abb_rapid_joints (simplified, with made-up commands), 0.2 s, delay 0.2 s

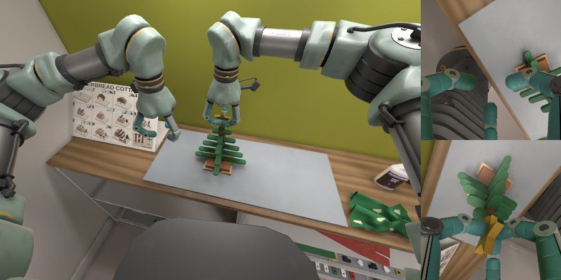R joints 107 8 -98 80 -105 105 44, 515 16 217, -1 1 -100, -99 12 1, 7, tips 0 -14 130, 5 8 130, -6 8 131. L joints 94 40 -76 112 -129 132 19, 447 180 220, 0 0 -100, 99 -11 0, 42, tips 0 29 132, 25 -14 132, -25 -15 132. Torso joints 255. Base. Camera 107 10 567, 69 7 -72, 11 -99 0
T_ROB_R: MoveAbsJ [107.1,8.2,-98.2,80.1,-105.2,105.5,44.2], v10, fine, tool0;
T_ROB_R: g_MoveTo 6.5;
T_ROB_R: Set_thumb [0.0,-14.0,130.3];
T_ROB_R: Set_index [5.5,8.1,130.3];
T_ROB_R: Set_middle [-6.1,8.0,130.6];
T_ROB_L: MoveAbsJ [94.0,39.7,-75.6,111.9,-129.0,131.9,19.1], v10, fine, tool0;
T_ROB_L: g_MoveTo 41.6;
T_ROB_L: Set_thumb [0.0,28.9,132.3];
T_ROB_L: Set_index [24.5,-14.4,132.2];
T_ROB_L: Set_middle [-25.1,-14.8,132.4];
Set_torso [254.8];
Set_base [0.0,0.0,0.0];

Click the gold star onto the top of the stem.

T_ROB_R: MoveAbsJ [107.2,8.1,-98.2,79.9,-105.1,105.5,44.0], v10, fine, tool0;
T_ROB_R: g_MoveTo 5.2;
T_ROB_R: Set_thumb [0.0,-15.0,130.3];
T_ROB_R: Set_index [5.5,8.6,130.4];
T_ROB_R: Set_middle [-6.0,8.5,130.7];
T_ROB_L: MoveAbsJ [94.0,39.8,-75.6,112.0,-129.0,131.9,19.1], v10, fine, tool0;
T_ROB_L: g_MoveTo 41.4;
T_ROB_L: Set_thumb [0.0,29.5,132.2];
T_ROB_L: Set_index [24.3,-14.4,132.0];
T_ROB_L: Set_middle [-24.4,-14.7,132.6];
